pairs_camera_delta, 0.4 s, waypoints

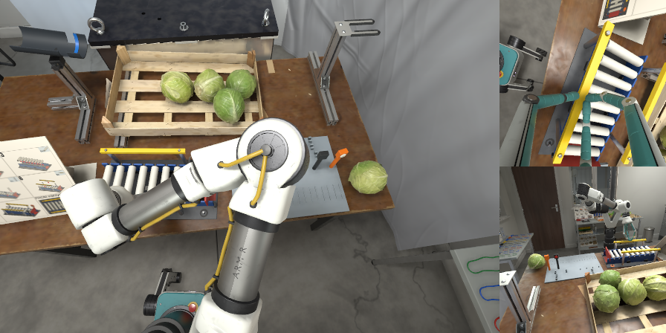R -363 116 743, -19 16 97, 14 -97 19, 10, tips 0 -14 198, 7 8 197, -2 10 196. Base. Camera 868, 3 -41 -91

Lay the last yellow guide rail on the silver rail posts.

position x=+1 y=+0 z=+1 rotation rx=-0.1 ry=+0.0 rz=-0.1 grip=+20 thumb thumb_x=+0 thumb_y=-9 thumb_z=+1 index index_x=+11 index_y=+4 index_z=+1 middle middle_x=-18 middle_y=+4 middle_z=+3
